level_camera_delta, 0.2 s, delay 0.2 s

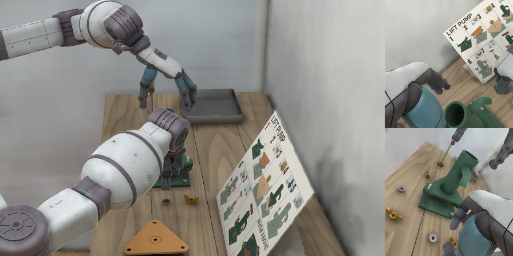R -50 858 1479, 1 100 4, 17 -4 98, 15, tips 24 33 133, 26 83 135, 9 54 92. L -68 712 1666, 0 100 1, -100 0 9, 109, tips 22 4 153, 34 -125 155, 9 -125 154. Base. Camera 944, 0 43 90, 100 -1 0

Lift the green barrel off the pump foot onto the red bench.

R500500500500500500499i500500500m500500500 L498527496500499500468t500482500i500517500m500518500 B500500500
